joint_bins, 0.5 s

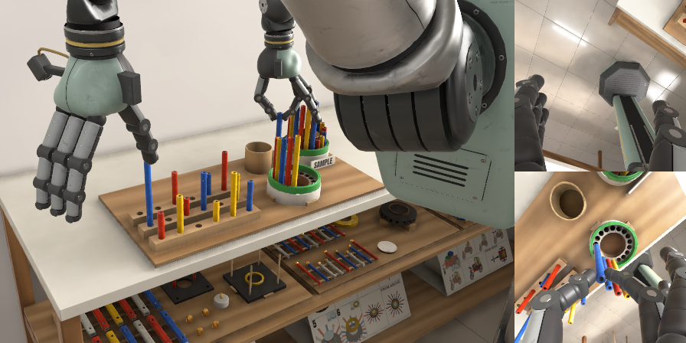R joints 123 47 -132 114 -71 16 -56, 470 -298 196, -7 -4 -100, -89 -44 8, 6, tips 0 -13 144, 23 77 145, 0 11 146, -23 82 144. L joints -15 136 27 134 -59 33 -110, 389 290 323, 0 0 -100, 0 -100 0, 126, tips 0 76 145, 23 -74 147, 0 -74 147, -23 -74 147. Torso joints 769. Base. Camera -41 701 633, 43 -78 -46, -86 -51 5

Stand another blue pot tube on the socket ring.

123 127 128 128 131 124 129 0 128 128 128 128 128 128 128 128 128 128 128 128 128 128 128 128 128 128 128 255 128 128 128 128 128 128 128 128 128 128 128 128 128 128 128 128
